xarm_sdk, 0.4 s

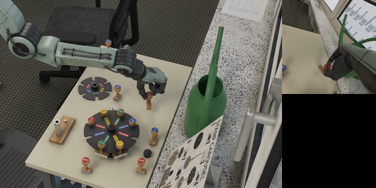R 653 291 836, 0 1 -100, 52 85 1, 9, tips 19 35 148, 21 75 150, 8 52 84, -13 49 74. Camera 1156 -827 2032, -31 64 -70, 88 47 4
arm.set_servo_cartesian([652.5, 290.7, 836.0, 179.6, -0.1, 148.7])
arm.set_gripper_position(67)
arm.move_thumb(19.5, 35.4, 148.3)
arm.move_index(20.8, 74.9, 150.2)
arm.move_middle(8.0, 52.3, 83.8)
arm.move_ring(-13.2, 48.6, 73.9)

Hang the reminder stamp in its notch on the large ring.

arm.set_servo_cartesian([652.4, 239.6, 901.9, 179.7, -0.1, 140.2])
arm.set_gripper_position(0)
arm.move_thumb(20.5, 45.9, 145.5)
arm.move_index(22.0, 65.0, 147.3)
arm.move_middle(8.1, 52.3, 77.3)
arm.move_ring(-13.2, 49.9, 69.1)
